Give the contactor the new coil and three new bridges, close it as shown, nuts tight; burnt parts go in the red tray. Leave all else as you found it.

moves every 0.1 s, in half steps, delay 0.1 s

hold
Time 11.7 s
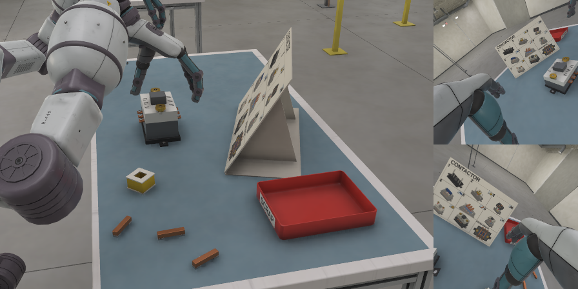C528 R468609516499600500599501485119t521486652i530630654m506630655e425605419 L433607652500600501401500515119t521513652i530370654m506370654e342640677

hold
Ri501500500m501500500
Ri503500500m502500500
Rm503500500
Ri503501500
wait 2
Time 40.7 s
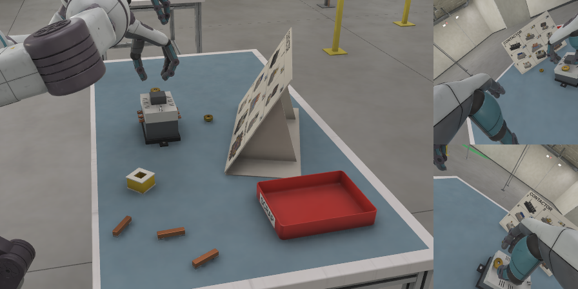C528 R452627593500600500597500522040t521528653i533588654m509588654e428572470 L435607668500600501401500515119t521514652i530370654m506370654e345640693

R499538498
R499542498
R499538498e504514505
R500528497
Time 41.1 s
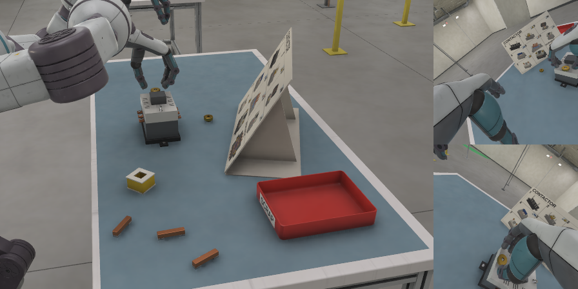C528 R452635592500600500597500522040t521528653i533588654m509588654e429575470 L435607668500600501401500515119t521514652i530370654m506370654e345640693

R503516485500502500500
R500506472
R481500469
R465500480
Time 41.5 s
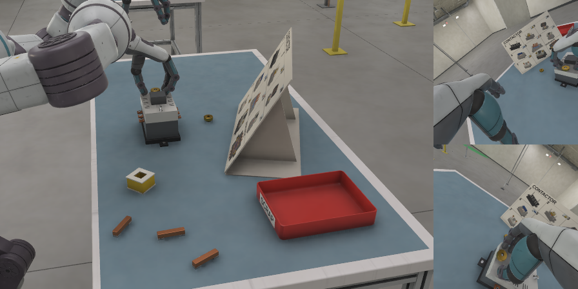C528 R452638589500600500598500521040t521528653i533588654m509588654e429577467 L435607668500600500401500515119t521514652i530370654m506370654e344640693

R471500512e499492514
R482500544e500492544
R480500564i500489499e500492562
R483500561498498501500i500489499
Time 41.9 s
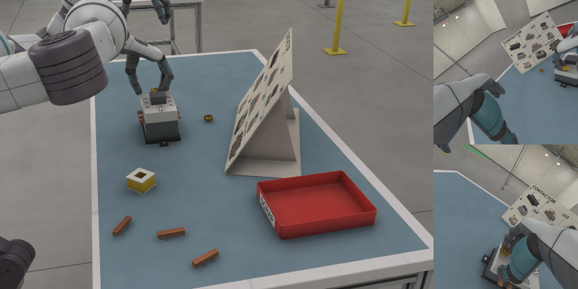C528 R448638592501600500598499521044t521528653i534593655m508591655e429576469 L436607667500600501401500515119t521514652i530370654m506370654e345640693

R521500547i500496500m501493499
R568500522i500501500m501490498
R567500483m501496499e503510482
R534500453i500502500m501500500e500500450
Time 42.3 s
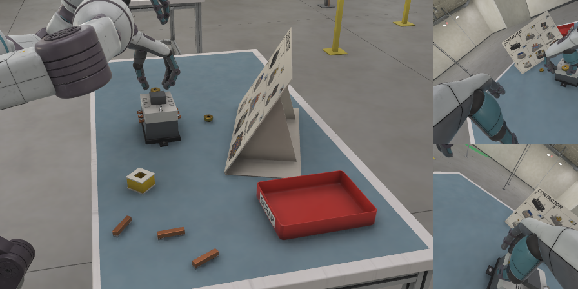C528 R455637599500600499598500522039t521528653i534586654m509587654e430577477 L435607668500600500401500515119t521514652i530370654m506370654e344640693

R515498440m500501500e499498436
R515498437e498502442
R477500454t494507499e497496459
R434504480t496507499e496488483
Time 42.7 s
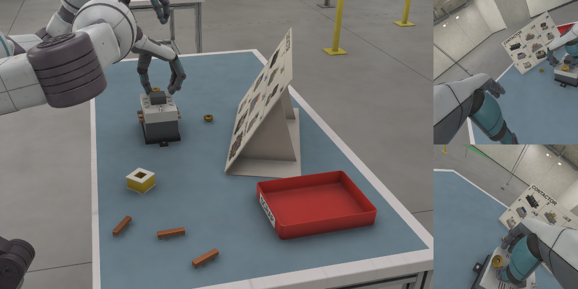C528 R457637588500600500598500522042t522525654i534588654m509588654e430577467 L435606668500600500401500515119t521514652i530370654m506370654e344640693

R433500520t499502499
R465500548t501500500
R476500565i500493499
R483500561i500490499
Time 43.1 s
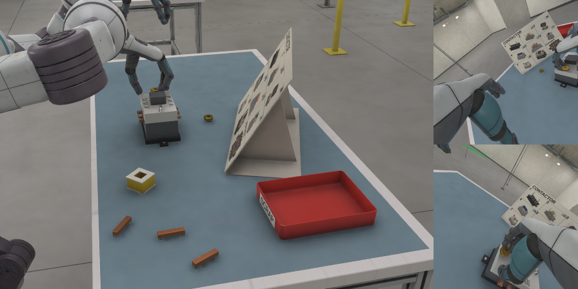C528 R448637592501600500598499521043t521529653i534593655m509591655e429576469 L435607667500600501401500515119t521514652i530370654m506370654e345640693

R521502547e501504538
R568500522i500499500m500490498e502508512
R567498483i500502500e502506480
R534498453m500499500
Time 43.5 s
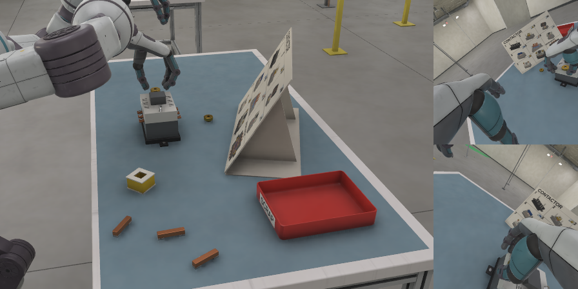C528 R454637599500600499598500522038t521528653i534586654m509587654e429576477 L435607668500600500401500515119t521514652i530370654m506370654e344640693

R517500439m500501500
R517500439
R478502455t493506499e497496456
R432502481t496507499e496488483
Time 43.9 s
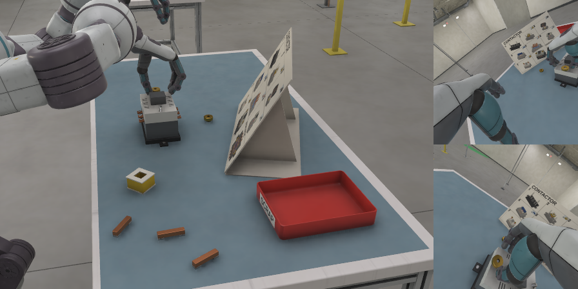C528 R457637588500600500598500522042t522525654i534588654m509587654e430577467 L435606668500600500401500515119t521514652i530370654m506370654e344640693

R433500520t499502500e498488520
R465500548t501500500e500490547
R477500563i500492499
R483500561i499490499m500499500
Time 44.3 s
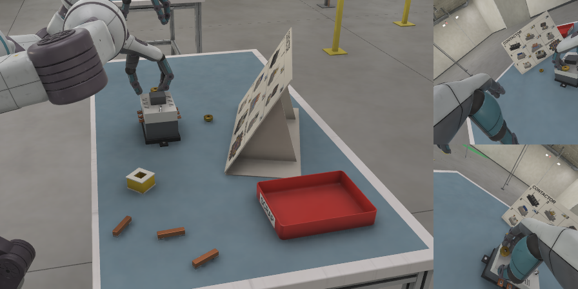C528 R448637592501600500598499521043t520529653i534593655m508591655e429576469 L436607667500600501401500515119t521514652i530370654m506370654e345640693

R521500547
R567500524i500499500m500490498e504516517
R568498485i500501500e502506477
R535500452m500499500
